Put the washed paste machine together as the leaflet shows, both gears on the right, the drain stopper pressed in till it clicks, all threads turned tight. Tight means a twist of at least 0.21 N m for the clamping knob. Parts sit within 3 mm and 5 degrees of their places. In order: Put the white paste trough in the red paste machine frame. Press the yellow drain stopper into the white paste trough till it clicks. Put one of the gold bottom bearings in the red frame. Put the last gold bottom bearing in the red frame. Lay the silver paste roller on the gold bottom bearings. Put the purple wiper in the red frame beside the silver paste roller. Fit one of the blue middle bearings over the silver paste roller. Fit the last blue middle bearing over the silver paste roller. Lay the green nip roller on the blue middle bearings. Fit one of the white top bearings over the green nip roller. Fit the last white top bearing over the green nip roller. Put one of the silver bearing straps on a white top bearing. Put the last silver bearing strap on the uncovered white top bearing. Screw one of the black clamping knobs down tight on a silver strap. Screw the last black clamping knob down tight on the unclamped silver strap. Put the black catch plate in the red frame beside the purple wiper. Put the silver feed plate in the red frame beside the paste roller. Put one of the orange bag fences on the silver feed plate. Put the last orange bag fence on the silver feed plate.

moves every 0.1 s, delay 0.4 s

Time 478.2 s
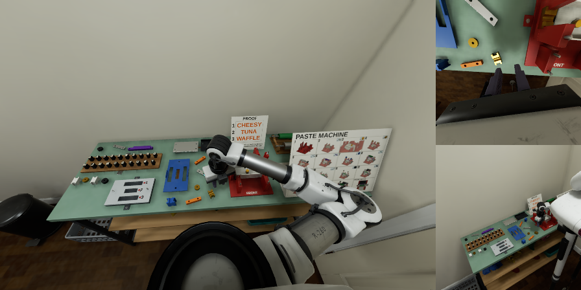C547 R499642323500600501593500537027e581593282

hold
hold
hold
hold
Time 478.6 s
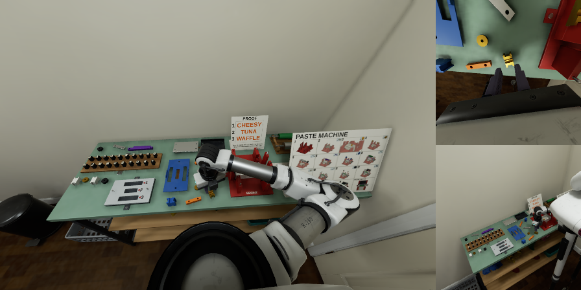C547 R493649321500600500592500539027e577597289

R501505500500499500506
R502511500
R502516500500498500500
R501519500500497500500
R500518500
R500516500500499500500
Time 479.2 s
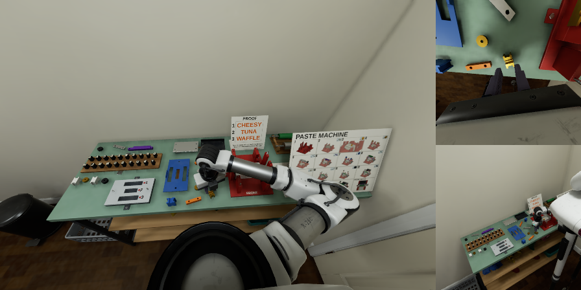C547 R493650321500600500592500539027e577598289

R501513500
R501510500
R500505500
hold
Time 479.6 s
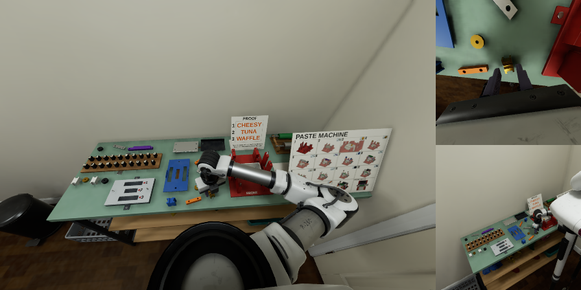C547 R493657321500600500591500542033e577600287

hold
hold
R500500500500500500478
hold
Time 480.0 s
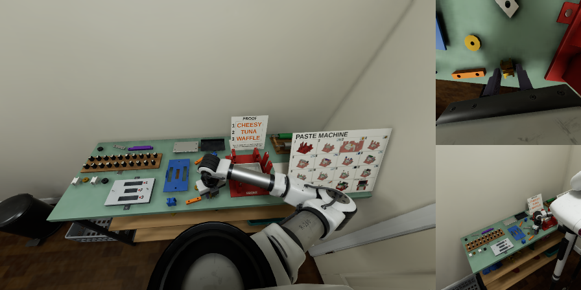C547 R494661321500600500591500542033e577602286

hold
hold
hold
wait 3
R501496500
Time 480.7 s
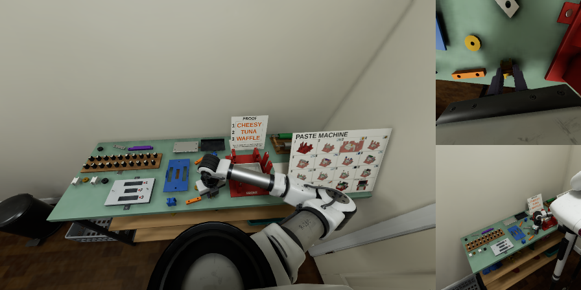C547 R494661321500600500591500542021e577602286

R503490500
R509482500500501500500
R518476500500503500500e510490484
R527469500500507500500
R535463500500510500500
R539459501500512499500
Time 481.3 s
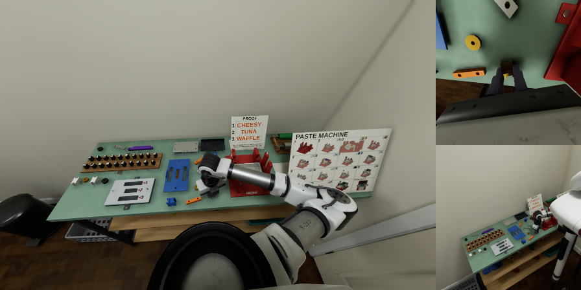C547 R494660321500600500591500542021e577601286

R540458501499512499500
R539459501499512500500e512462468
R538461500500512500500e510460466
R534464500500511500500e507470470
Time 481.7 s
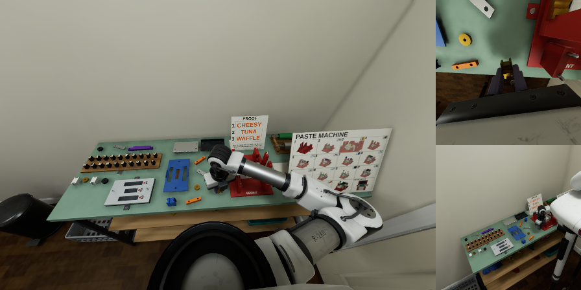C547 R504647321500600500594500534021e583595277

R528470500500508500500e504484478
R522477501500505500500e501485484
R517483501500503499500e501475485
R510490500e500478490
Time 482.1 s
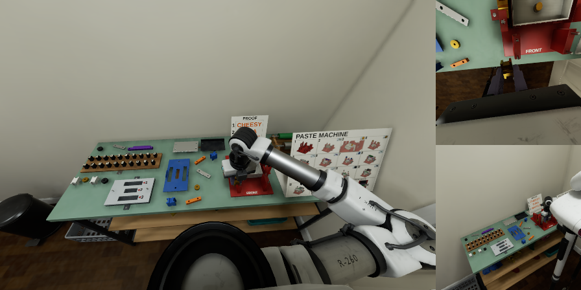C547 R521630321500600500599500517021e588581263

R504495500e500490495
R501497501e500496499
Re500499500
hold
